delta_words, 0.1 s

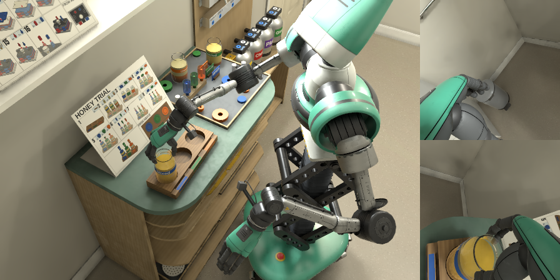R -174 1133 936, 0 100 1, -93 1 -38, 55, tips 15 11 125, 24 81 125, 7 81 125, -10 43 56, -22 42 51. L 70 1114 550, 1 100 -1, 79 0 61, 96, tips 15 12 123, 21 -106 124, 4 -106 125, -12 -107 122, -28 -104 102. Base. Camera 2083, 0 74 67, 100 1 0

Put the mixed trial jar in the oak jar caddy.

R right 1 down 8 tipaway 0 close 15t504548484i497474494m499475492r500500500l500500500 L right 1 B500500500
